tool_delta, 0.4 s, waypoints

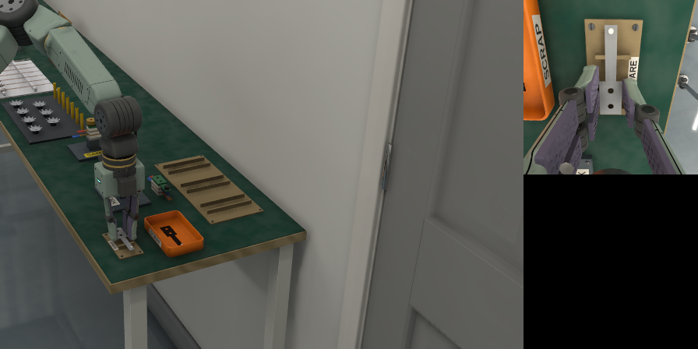R -234 837 1322, 0 100 0, -85 0 -52, 22. Camera 867, 3 47 88, 100 -6 0

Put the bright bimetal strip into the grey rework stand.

R498500486500500500492
